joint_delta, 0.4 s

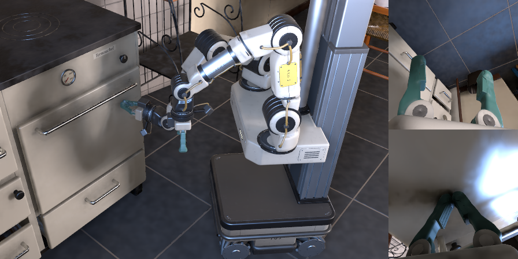R joints -36 55 -13 108 60 -76 -9, 563 -119 577, 87 -48 7, 48 88 0, 0. L joints 0 0 -3 125 0 55 -3, 370 195 648, 0 0 -100, 0 100 0, 72. Torso joints 273. Camera 448 1291 1525, -8 -79 -61, -100 9 2

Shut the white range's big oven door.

R473473513524547485432500
